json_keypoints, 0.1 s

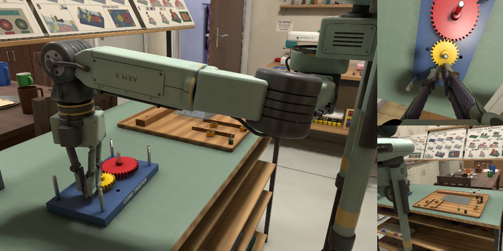R 589 432 58, 0 0 -100, -93 -36 0, 14. Base. Camera 166 795 384, 43 -83 -36, -88 -47 0
{"arm": {"points": [589.8, 432.3, 178.2, 605.5, 438.0, 58.2, 573.3, 425.7, 58.3]}, "base": [0.0, 0.0, 0.000]}

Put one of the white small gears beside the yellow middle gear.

{"arm": {"points": [589.8, 432.3, 178.0, 612.8, 440.6, 57.9, 566.0, 423.2, 58.1]}}
